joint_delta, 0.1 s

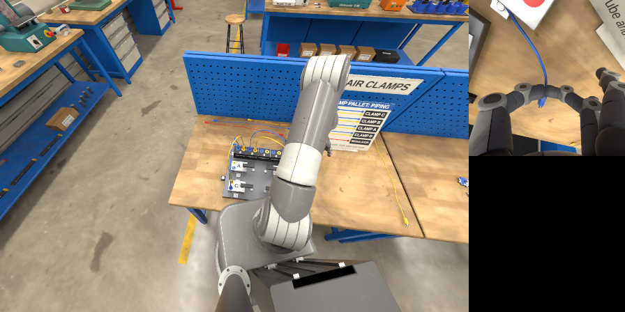R joints 26 52 -23 101 1 39 12, 406 -412 52, -18 -12 -98, 31 -95 5, 0, tips 0 -13 158, 30 94 177, 0 6 161, -30 94 177. Torso joints 876. Base. Camera 7 143 890, 51 -10 -85, -19 -98 0

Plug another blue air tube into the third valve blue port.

R496489496504496508499501t500513492i500500500m500478485r500500500 B500500500
